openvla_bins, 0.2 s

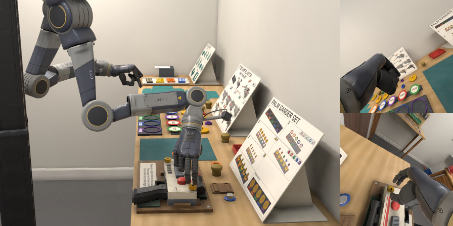R 68 189 1274, -1 96 28, -20 27 -94, 31, tips 15 24 124, 24 70 126, 6 70 125, -10 41 66, -22 39 60. L -132 -122 1880, 63 73 24, -77 62 14, 0, tips 21 -44 80, 17 -48 124, 6 -44 74, -10 -40 66, -22 -39 59. Base. Camera 614, 1 -96 -27

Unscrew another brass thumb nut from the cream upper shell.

129 138 131 126 128 128 81 128 128 128 128 128 128 128 128 128 128 128 128 128 128 128 128 128 128 128 128 128 0 128 128 128 128 128 128 128 128 128 128 128 128 128 128 128 128 128 128
